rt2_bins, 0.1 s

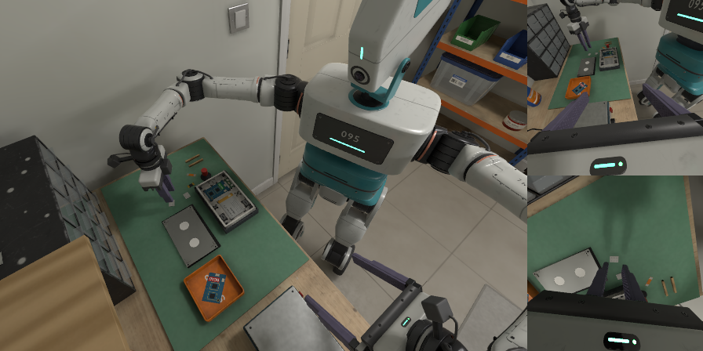R 459 -438 947, -2 -1 -100, -80 -60 2, 32. L 481 115 1099, -29 -76 -58, -94 35 0, 128. Base. Camera 680 64 1648, -51 -32 -80, -53 85 0

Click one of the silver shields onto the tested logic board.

0 129 128 121 129 128 135 192 128 128 128 128 128 128 0 128 128 128
